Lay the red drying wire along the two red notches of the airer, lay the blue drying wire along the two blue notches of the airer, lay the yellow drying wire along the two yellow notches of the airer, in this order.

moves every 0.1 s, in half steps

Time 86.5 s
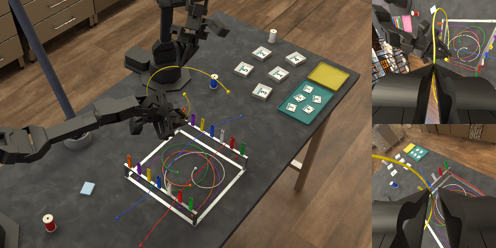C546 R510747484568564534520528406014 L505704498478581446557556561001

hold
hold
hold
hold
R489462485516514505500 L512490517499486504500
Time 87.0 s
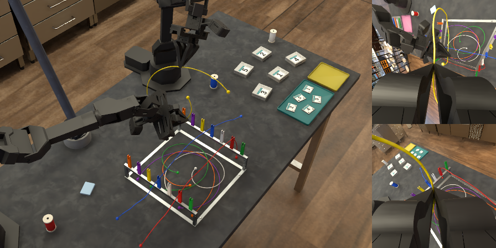C546 R510747484568564534520528406000 L505704498478581446557556561001

R473454469531532517500 L525500530505472509500
R457446453547550533500 L540510544512454517500
R445432443556564540500 L550514555515444520500
R438428441559572544500 L556520559516440522500
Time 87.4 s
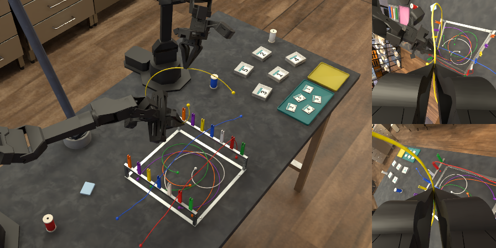C546 R505747480563570532492547412000 L509709502481584449538554575001

R434434442558576546500 L556524559518438523500
R433440444556578547500 L555528557518436521500
R432444447553580545500 L551530552518436521500
R434452448551582544500 L544538549515434520500
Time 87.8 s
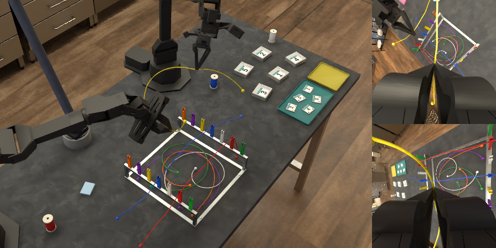C546 R496744472554579528442559444000 L518716510486588455502546589000

R436460448549584545500 L538546544515434518500
R437466450544586544500 L534554539514434516500
R438470447542590543500 L530560534514434516500
R436472448539592540500 L527564531511434515500
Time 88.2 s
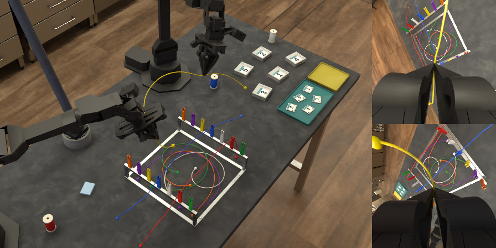C546 R487743464543587524411545495000 L524727515491592461464533587000

R439478449536592539500 L527568529511432513500
R441486450531586536500 L527570529510438511500
R447500450526576533500 L527574531512444511500
R458524455522558527500 L527584529513458513500
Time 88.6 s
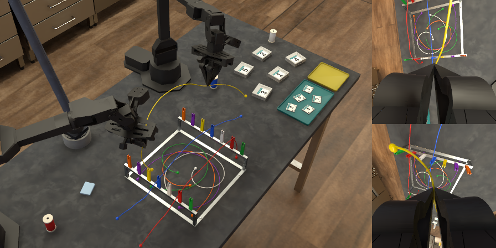C546 R478746458532593520413520545000 L528741519495594468433521571000

R471550457517538520500 L526594527515472514500
R484576465513522515500 L527602523515484514500
R494592470512510511500 L526608521515492514500
R497592472509506508500 L528604520515496512500
